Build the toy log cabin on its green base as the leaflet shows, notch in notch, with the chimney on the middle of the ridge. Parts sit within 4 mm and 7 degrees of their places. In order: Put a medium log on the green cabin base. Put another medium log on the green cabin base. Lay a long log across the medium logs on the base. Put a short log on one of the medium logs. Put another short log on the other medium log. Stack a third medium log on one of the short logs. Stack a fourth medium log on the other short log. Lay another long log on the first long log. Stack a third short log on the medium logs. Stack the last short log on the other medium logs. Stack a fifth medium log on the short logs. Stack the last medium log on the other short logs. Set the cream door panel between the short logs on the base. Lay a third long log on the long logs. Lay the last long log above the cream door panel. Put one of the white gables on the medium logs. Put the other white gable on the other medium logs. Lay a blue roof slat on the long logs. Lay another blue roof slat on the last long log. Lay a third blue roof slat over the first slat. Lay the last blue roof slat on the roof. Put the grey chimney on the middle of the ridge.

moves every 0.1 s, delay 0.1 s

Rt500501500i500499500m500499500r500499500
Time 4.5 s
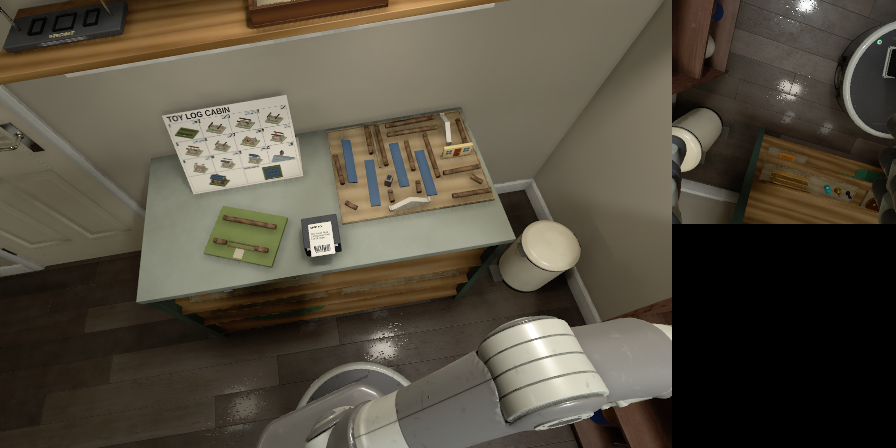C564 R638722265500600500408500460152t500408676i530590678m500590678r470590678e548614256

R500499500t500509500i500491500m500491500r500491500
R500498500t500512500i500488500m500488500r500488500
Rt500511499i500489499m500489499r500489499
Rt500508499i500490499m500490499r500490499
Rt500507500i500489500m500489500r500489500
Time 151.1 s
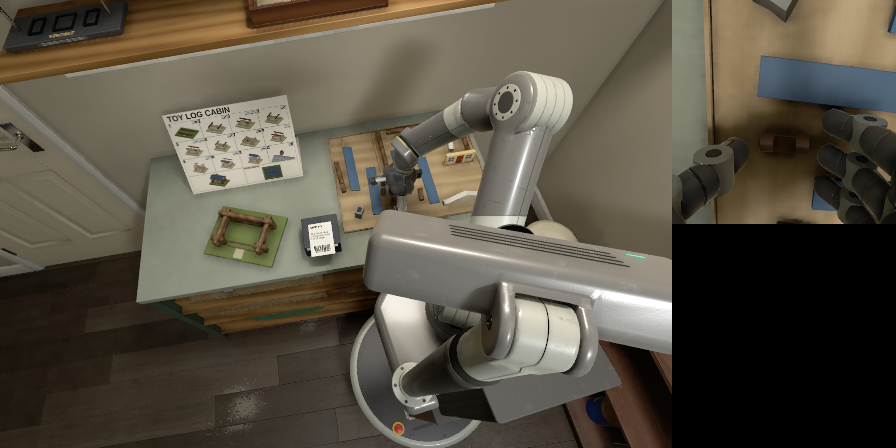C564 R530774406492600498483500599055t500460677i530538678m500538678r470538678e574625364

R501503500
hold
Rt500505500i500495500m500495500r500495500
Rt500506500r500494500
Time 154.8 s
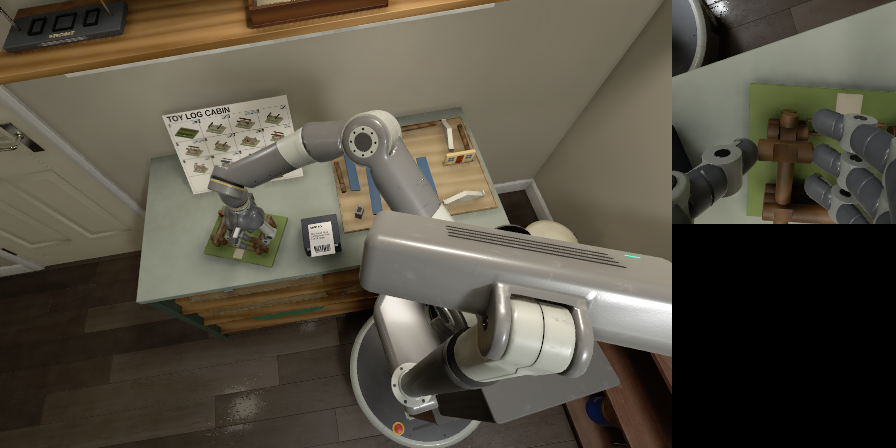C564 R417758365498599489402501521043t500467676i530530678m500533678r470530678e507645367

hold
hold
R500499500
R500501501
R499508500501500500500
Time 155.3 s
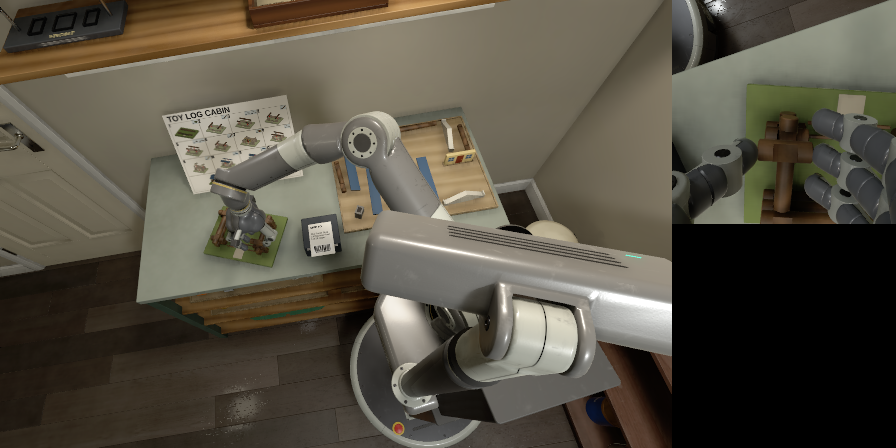C564 R417760365497599490402500521043t500467676i530530678m500533678r470530678e507646367

R499514500
R499512500501499500500
R500508500
hold
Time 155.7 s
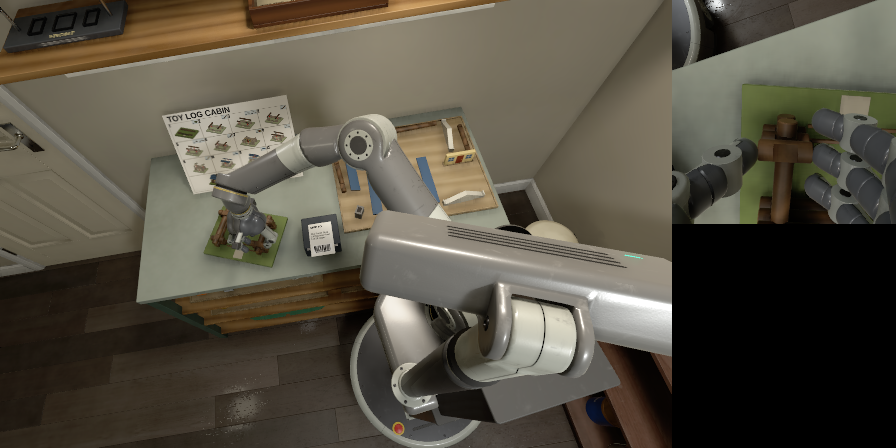C564 R416764366498600491402500521043t500467676i530530678m500533678r470530678e505649367

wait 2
Rt500501500m500499500
Rt500501500m500499500
Rt500498500i500502500m500502500r500502500
Rt500497500i500503500m500503500r500503500
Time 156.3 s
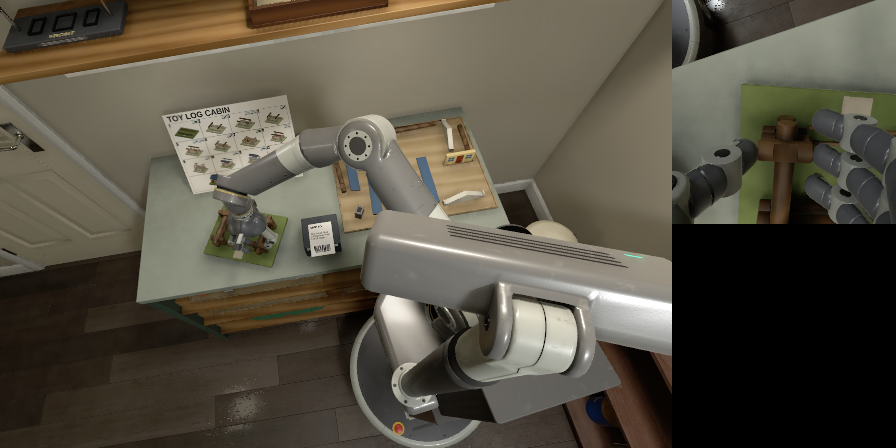C564 R416765365497600491402499521044t500467676i530530678m500534679r470530678e505649368

Rt500495500i500505500m500504500r500505500
Rt500493500i500507500m500506500r500508500
Rm500503500
hold
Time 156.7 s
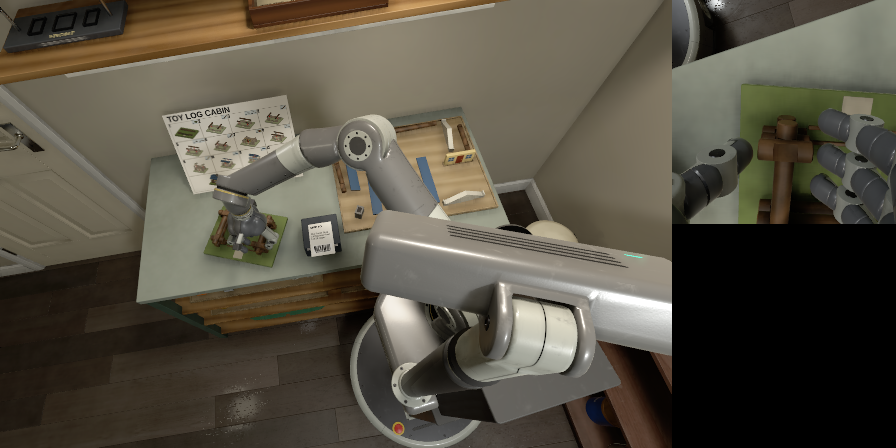C564 R416765365497600491402499521054t500461677i530536678m500539679r470536678e505649368

hold
hold
R500496500
R500488500
R501481500
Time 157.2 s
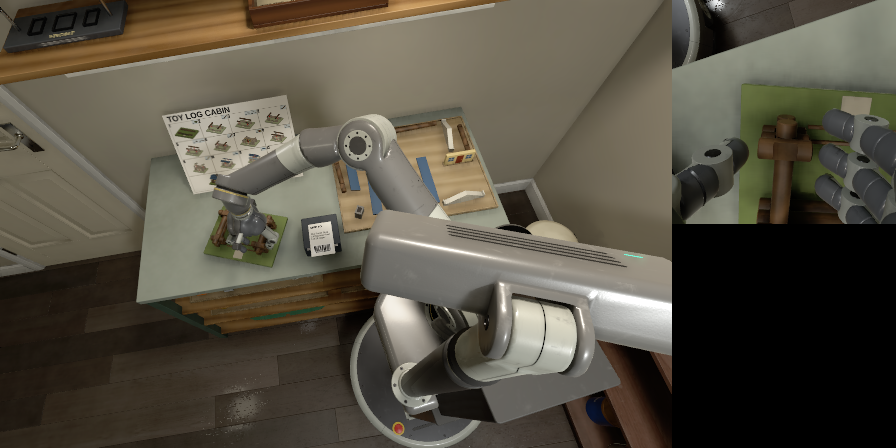C564 R416764365497600491402499521057t500459676i530539678m500539679r470539678e505649367

R501480500e506492498
R500485500
R500493500
hold
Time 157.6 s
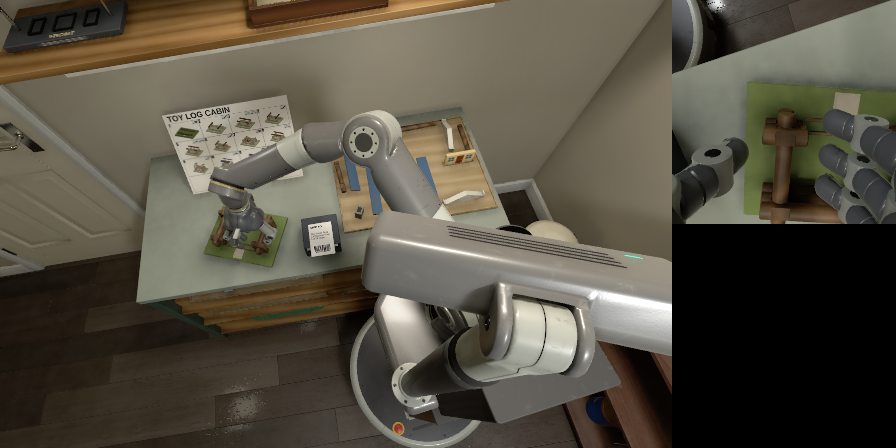C564 R417757366497600491402499521057t500459676i530539678m500539679r470539678e507645366

hold
R511493504500507500500t500501500i500499500m500499500r500499500
R525486508500516500500
R540487513500526500500
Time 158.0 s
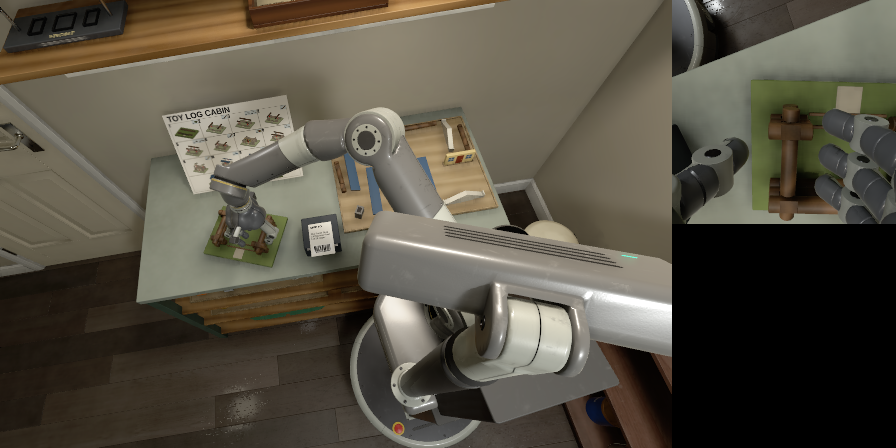C564 R420754367497600492404499528057t500459676i530539678m500539679r470539678e509643366

R549493516499533500500
R550497516499536500500e539474496
R547498515499537500500
R544499514500538499500
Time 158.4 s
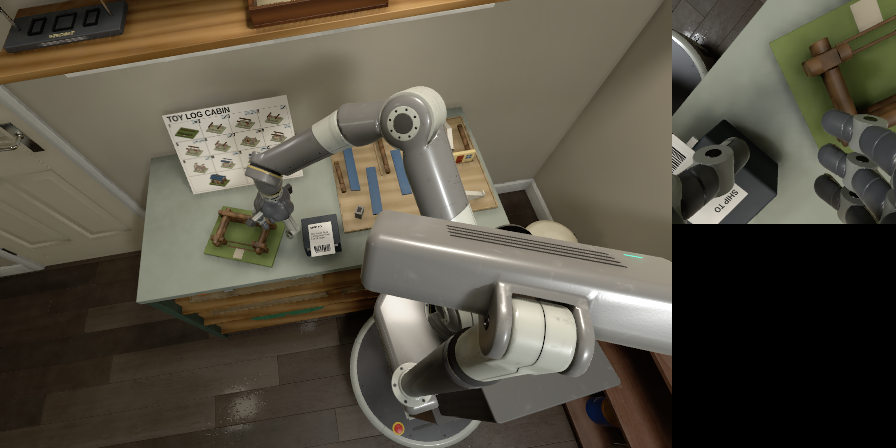C564 R440752374492600494430499572056t500460676i530538678m500538679r470538678e526630365

R542500514500538499500
R540500513499537500500
R539500513499537500500
R538500512500537499500e513484483
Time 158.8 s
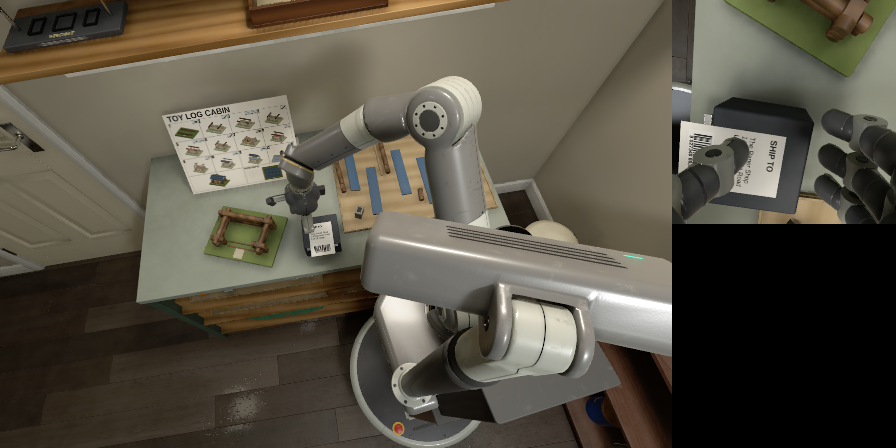C564 R459751381490599498482500598056t500460676i530538678m500538679r470538678e536620358

R536500511500537499500
R536500511500537500500
R536500511500537500500
R535500511500537500500
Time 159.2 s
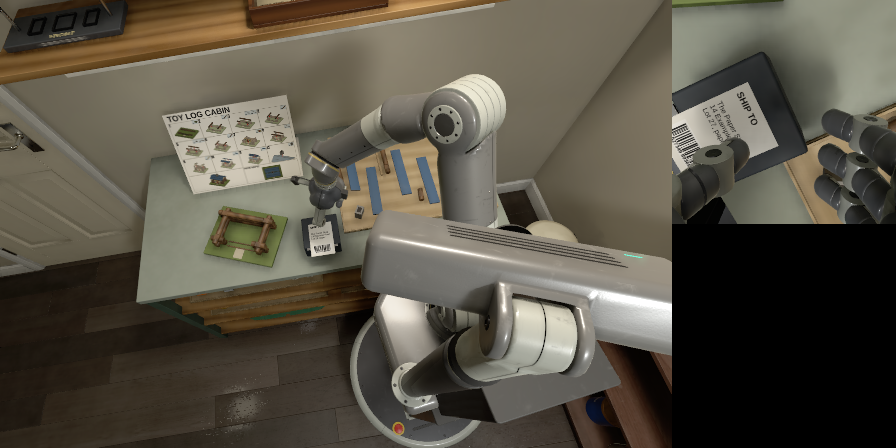C564 R475752386491599504540500592056t500460676i530538678m500538679r470538678e541613350

R534500512500537499500
R535500511500537499500
R535500511500537500500
R535499511500538499500e503495491
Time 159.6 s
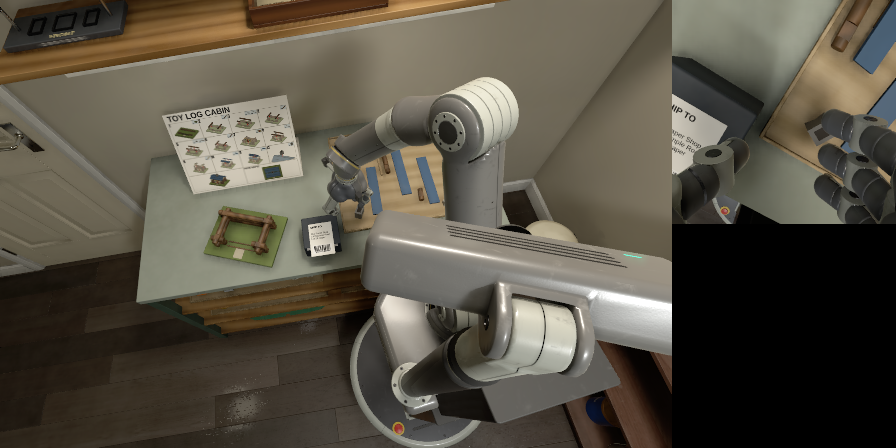C564 R491752392494600508584500555056t500460676i530538678m500538679r470538678e543609343

R535499512501538499500
R535500512501537499500
R535500512500537499500
R537500512500537499500
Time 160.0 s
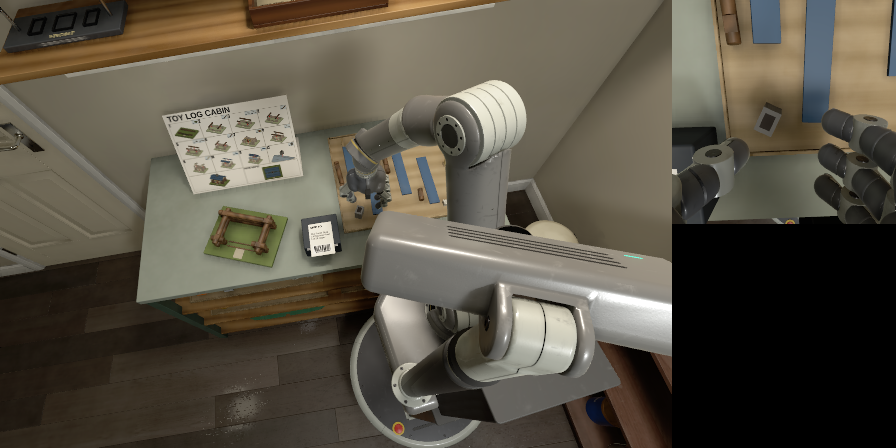C564 R507751397500600510600500499056t500460676i530538678m500538679r470538678e544607339

R538500513500537500500
R538500513500537500500
R539500513500537499500e504502505
R541501514500537499500e505503507
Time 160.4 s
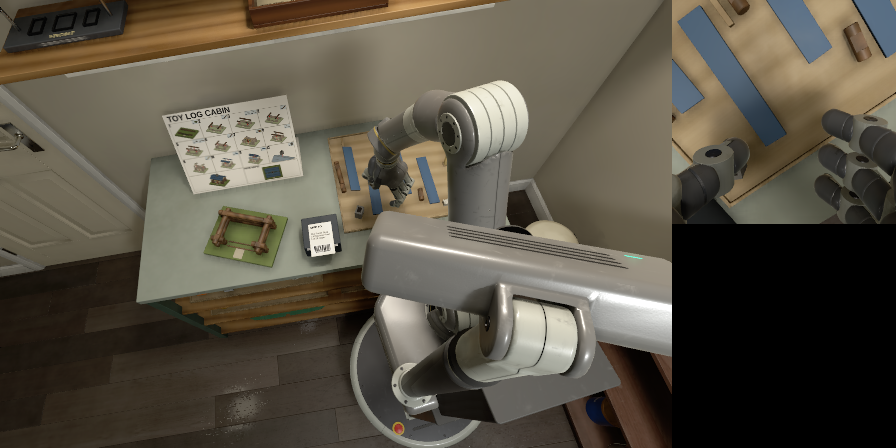C564 R524751403505600508582500443056t500460676i530538678m500538679r470538678e545607339

R543503515501537499500e504505510
R545507515500537499500e502507514
R545511516500536499500e493511518
R539520514500532499500e484515522
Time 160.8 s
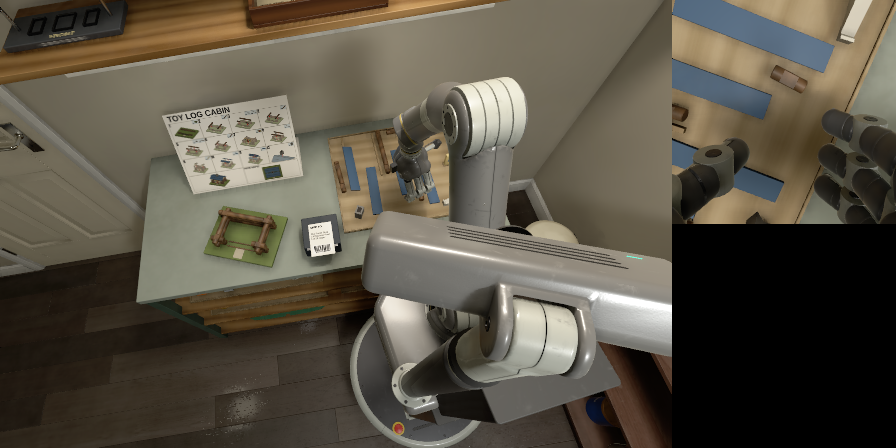C564 R544754410509600503537500407056t500460676i530538678m500538679r470538678e547609344

R530526510500526499500e481519526
R517527506501515499500e482518522
R507523502501506499500e486514516
R501512500e491508508
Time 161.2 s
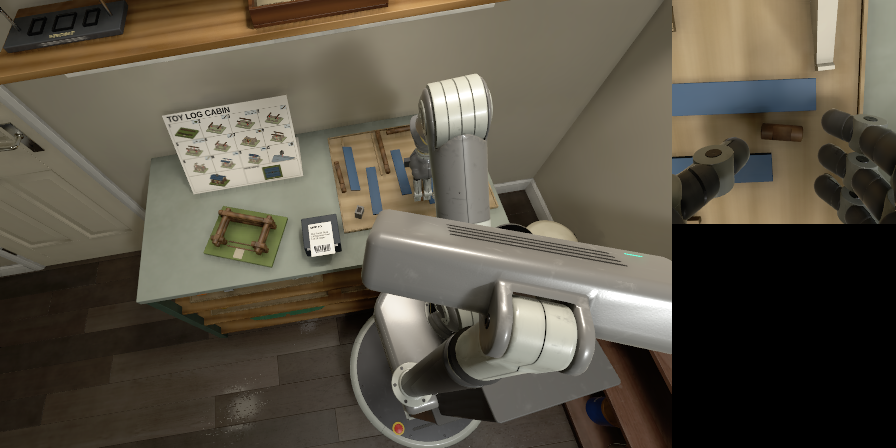C564 R555765414510599500505499400056t500460676i530538678m500538679r470538678e540616354

R500503500501500500500
hold
hold
R499510500e494507506
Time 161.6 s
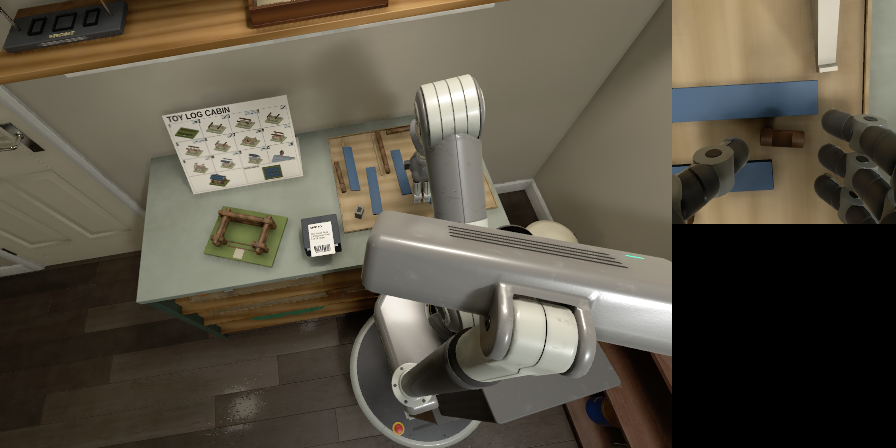C564 R555767414510599501504500400056t500460676i530538678m500538679r470538678e538618356

R498520499e489513512
R499523500e489515514
R500520500e490514512
R501511499
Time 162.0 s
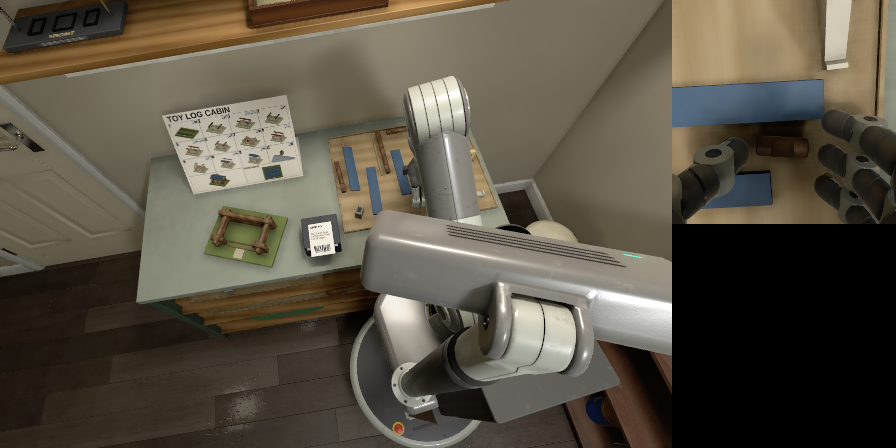C564 R554774414510599500504500400056t500460676i530538678m500538679r470538678e534623361

R500503500
R500500500500500500500
Rt500505500i500495500m500495500r500495500
Rt500506500i500494500m500494500
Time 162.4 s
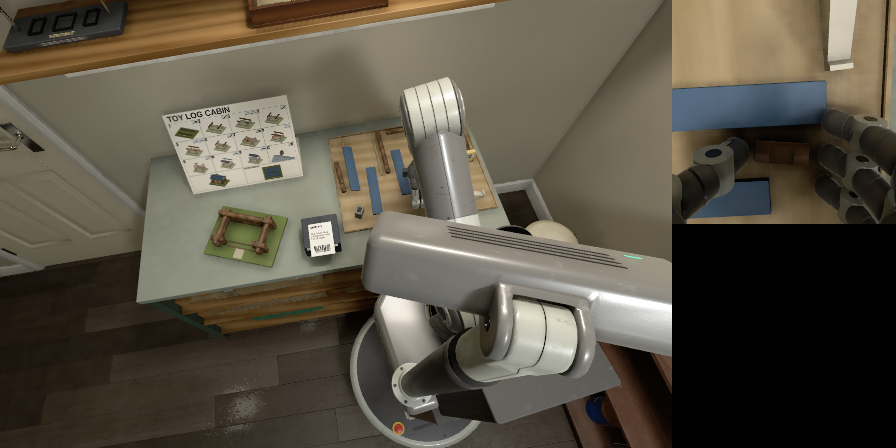C564 R555777414510599500504500400055t500460676i530538678m500538679r470538678e533625362

Rt500506500i500494500m500494500r500495500
Rt500502499i500499499m500498499r500499499
Rt500505498i500497499m500497499r500497499
Rt500509498i500496499m500495499r500495499
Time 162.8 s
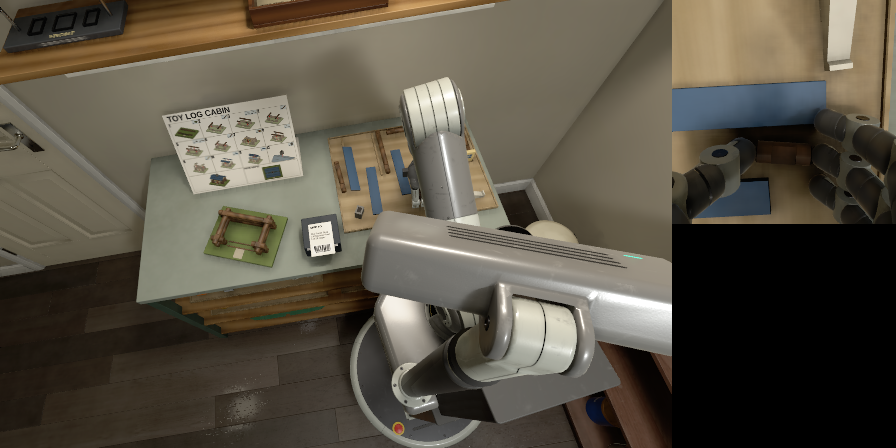C564 R555777414510599500504500400045t500465676i530532678m500533678r470533678e533625362

Rt500511497i500494499m500493498r500494499
Rt500509498
Rm500492499
Rt500504499m500493499
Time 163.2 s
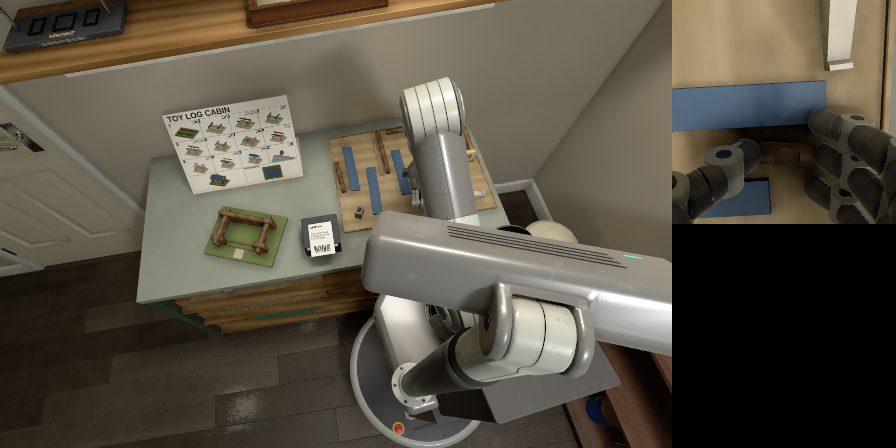C564 R555777414510599500504500400041t500469675i530527677m500534678r470528677e533625362

Rt500502500i500501501r500501501
R500497500t500501500i500502501m500494499r500502501
R500483500t500500501e493492489
R497468499500499500500i500502500m500495499r500502500e485485478
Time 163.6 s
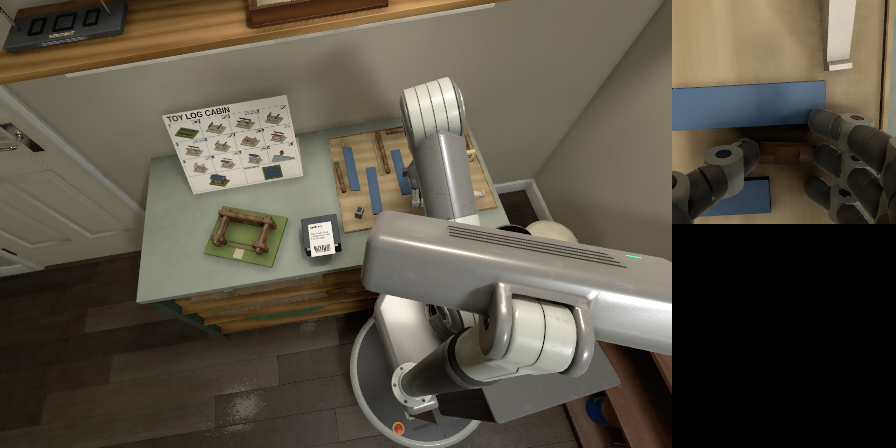C564 R555775414510599500504500400042t500468676i530528678m500534679r470529678e533625362

R486459497500495500500e484480469
R475456495500493500500t500501499m500496499
R462462492499491499500i500501500
R448473489499490499500
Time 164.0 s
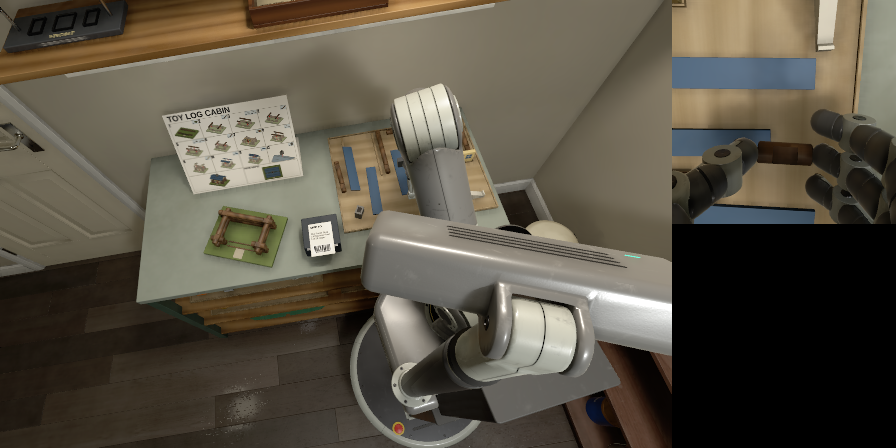C564 R547757412510599502512501401043t500467676i530529678m500533678r470530677e527616349

R438485488499488500500
R435494487499487500500t500505499i500499500m500495499r500499500
R436499486500487500500t500507499i500498500m500494499r500498500
R435500486500486500500
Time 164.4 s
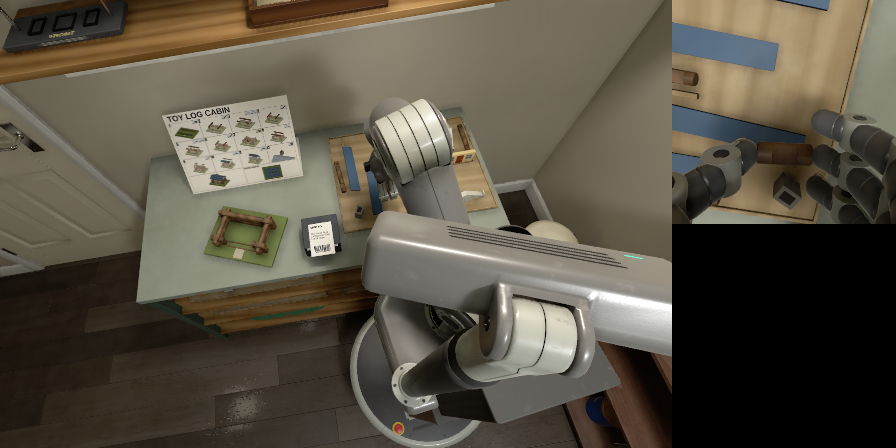C564 R520751406510599503530500405042t500467676i530529678m500533678r470530677e520612336

R435500486500486500500t500505499e483503490
R436500487500486500500t500503499m500494499
R436500487499485500500t500501500i500501500m500495499r500501500e474509487
R435500486500484501500e467513482
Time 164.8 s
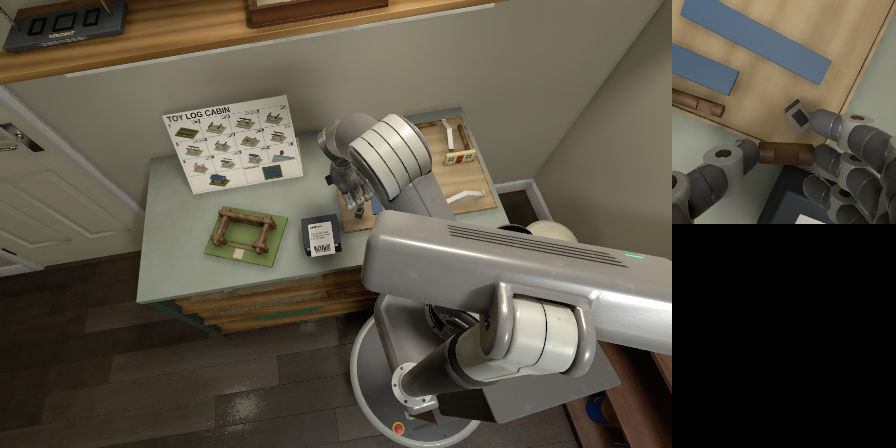C564 R491751400510599505551500414042t500468676i530528678m500533679r470529677e512613331

R435500486500484501500t500501500m500496499e470513484
R436500486500484500500i500501500r500501500e476513490
R437500487500485501500
R436500487500485501500
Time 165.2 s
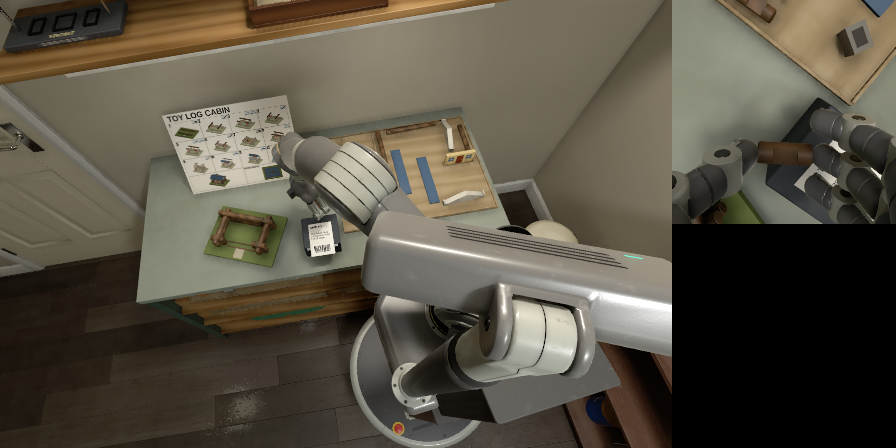C564 R462751393508599507570499429043t500467676i530529678m500533678r470530677e498619324

R435500486500485501500i500501500
R436501487500485501500
R436500487500486501500
R436500487500486501500
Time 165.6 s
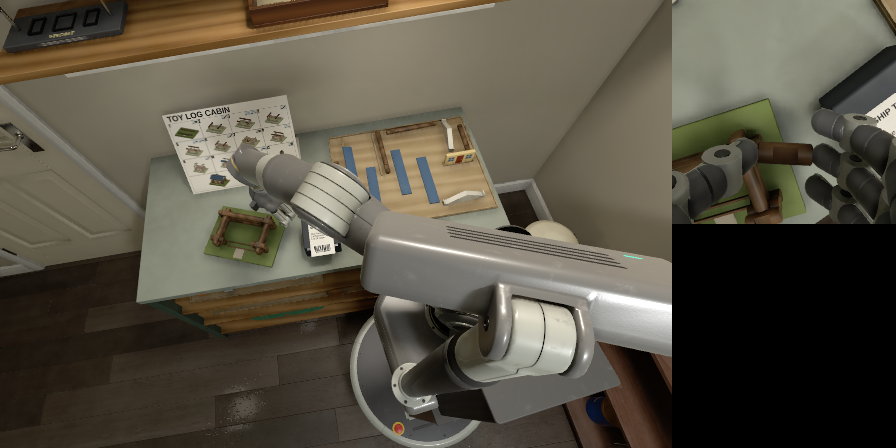C564 R433751386506599508585499447043t500467676i530530678m500533678r470530678e488628322

R436500487500486501500
R436501487500487501500
R439501488501489501500i500499500
R444502488501491501500
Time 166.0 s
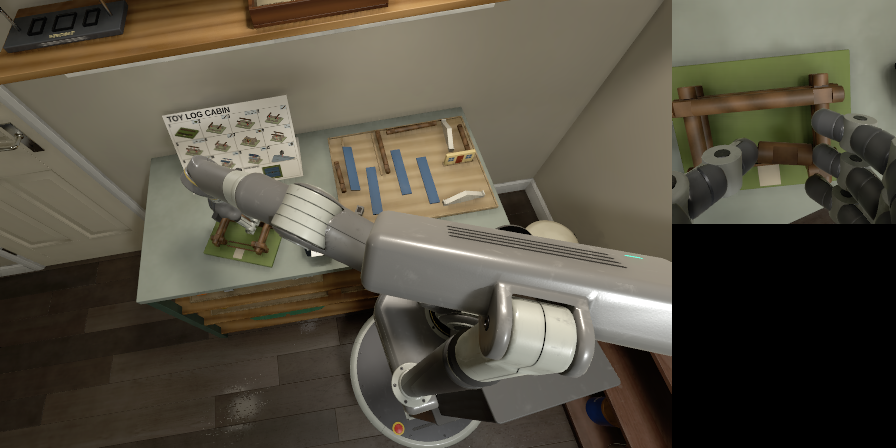C564 R404751380505599509594499465043t500467676i530530678m500533678r470530678e477642322

R451504490500492501500
R460507493500493501500
R466509495500495501500
R476513496500497501500
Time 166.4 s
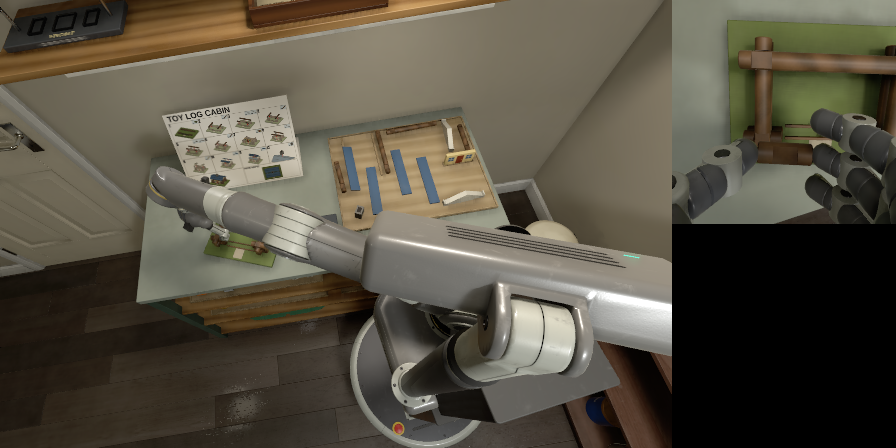C564 R383754375504599510597498476043t500467676i530529678m500533678r470530678e467661324

R488519498i500501500
R496516501
hold
hold
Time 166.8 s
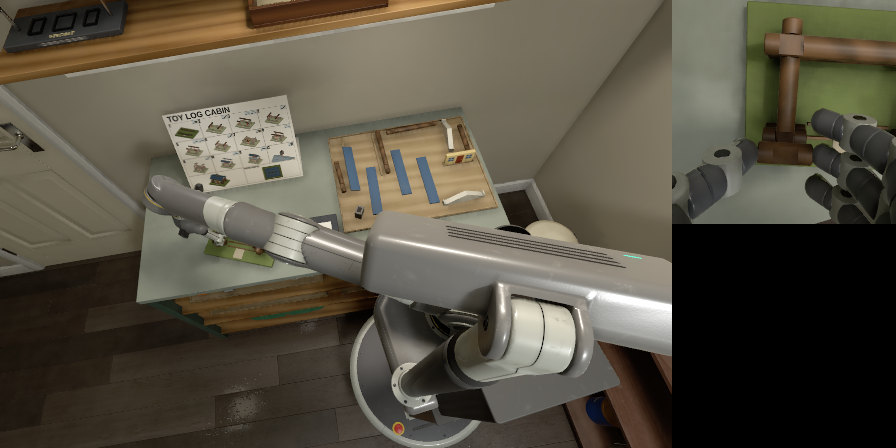C564 R378760374504599510598499478043t500467676i530530678m500533678r470530678e464675326

R500499500500500501500
hold
Ri500499500
R501505500
